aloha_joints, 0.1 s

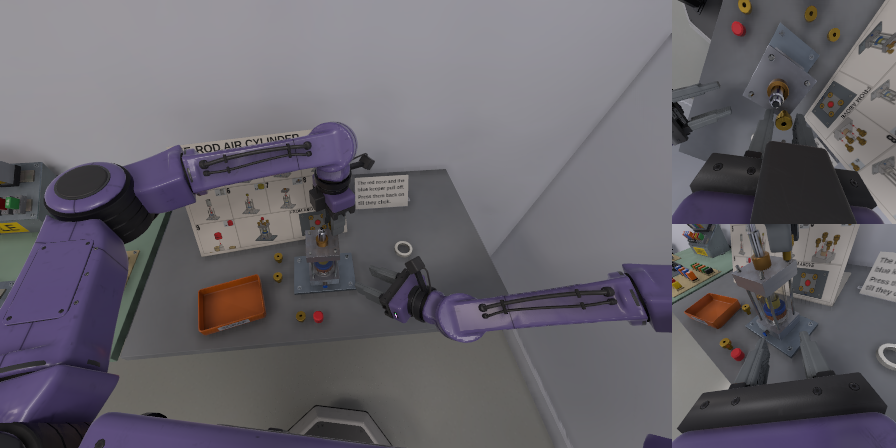R joints 103 45 37 129 -47 34 114, 431 -35 97, 51 74 -45, 83 -56 1, 44. L joints 94 24 85 88 -53 -106 -139, 522 54 180, 0 0 -100, 83 56 0, 30. Torso joints 819. Base. Head 6 51. Camera 125 8 679, 62 6 -78, 10 -99 0
[1.643, 0.427, 1.491, 1.537, -0.919, -1.849, -2.425, 0.31, 1.805, 0.785, 0.643, 2.249, -0.817, 0.595, 1.989, 0.47, 0.819, 0.000, 0.000, 0.000, 0.102, 0.898]

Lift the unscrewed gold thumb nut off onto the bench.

[1.568, 0.431, 1.580, 1.541, -0.953, -1.926, -2.845, 0.31, 1.800, 0.785, 0.644, 2.246, -0.820, 0.596, 1.989, 0.47, 0.821, 0.000, 0.000, 0.000, 0.102, 0.898]
